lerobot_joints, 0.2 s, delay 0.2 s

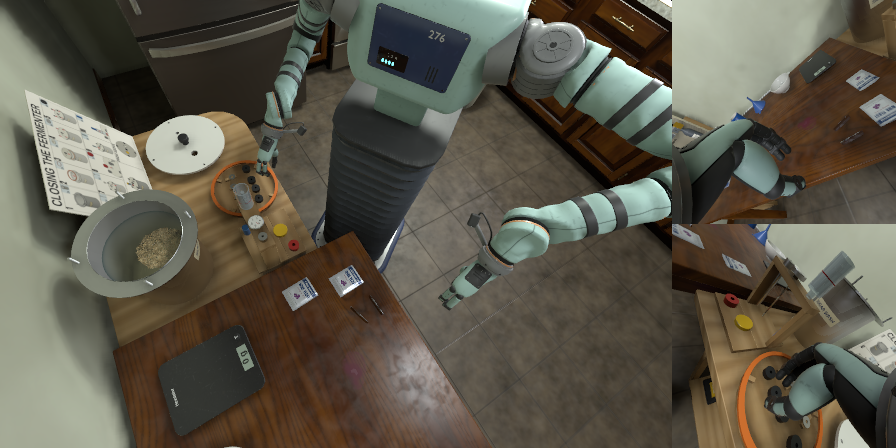R joints -35 28 -9 127 21 -57 39, 231 -301 63, 2 2 -100, 100 -8 2, 24, tips 13 21 104, 18 58 105, 3 57 105. L joints 62 87 -87 125 50 -44 78, 410 289 223, 0 0 -100, -97 26 0, 32, tips 13 -17 104, 17 -61 105, 3 -62 105. Torso joints 354. Base. Camera 686 90 868, -42 -13 -90, -44 90 7
{"right_j1.pos": -35.2, "right_j2.pos": 28.1, "right_j3.pos": -9.2, "right_j4.pos": 127.1, "right_j5.pos": 21.4, "right_j6.pos": -56.9, "right_j7.pos": 39.5, "right_grip.pos": 29, "right_thumb_x.pos": 12.7, "right_thumb_y.pos": 21.4, "right_thumb_z.pos": 104.3, "right_index_x.pos": 17.6, "right_index_y.pos": 57.7, "right_index_z.pos": 105.0, "right_middle_x.pos": 3.4, "right_middle_y.pos": 57.4, "right_middle_z.pos": 104.7, "left_j1.pos": 62.2, "left_j2.pos": 86.6, "left_j3.pos": -87.3, "left_j4.pos": 125.3, "left_j5.pos": 49.6, "left_j6.pos": -44.5, "left_j7.pos": 77.8, "left_grip.pos": 40, "left_thumb_x.pos": 12.5, "left_thumb_y.pos": -16.7, "left_thumb_z.pos": 104.4, "left_index_x.pos": 17.5, "left_index_y.pos": -61.4, "left_index_z.pos": 105.1, "left_middle_x.pos": 3.3, "left_middle_y.pos": -62.1, "left_middle_z.pos": 105.4, "t1.pos": 354.0, "forward.pos": 0.0, "left.pos": 0.0, "turn_left.pos": 0.0}

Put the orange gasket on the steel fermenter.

{"right_j1.pos": -41.7, "right_j2.pos": 23.8, "right_j3.pos": -4.7, "right_j4.pos": 122.2, "right_j5.pos": 15.1, "right_j6.pos": -49.5, "right_j7.pos": 41.9, "right_grip.pos": 30, "right_thumb_x.pos": 12.8, "right_thumb_y.pos": 21.1, "right_thumb_z.pos": 104.4, "right_index_x.pos": 17.6, "right_index_y.pos": 57.9, "right_index_z.pos": 105.0, "right_middle_x.pos": 3.3, "right_middle_y.pos": 57.4, "right_middle_z.pos": 104.7, "left_j1.pos": 62.2, "left_j2.pos": 86.6, "left_j3.pos": -87.3, "left_j4.pos": 125.2, "left_j5.pos": 49.6, "left_j6.pos": -44.5, "left_j7.pos": 77.9, "left_grip.pos": 41, "left_thumb_x.pos": 12.5, "left_thumb_y.pos": -16.4, "left_thumb_z.pos": 103.7, "left_index_x.pos": 17.4, "left_index_y.pos": -61.3, "left_index_z.pos": 105.0, "left_middle_x.pos": 3.3, "left_middle_y.pos": -62.3, "left_middle_z.pos": 105.4, "t1.pos": 354.0, "forward.pos": -0.2, "left.pos": 0.0, "turn_left.pos": 0.0}
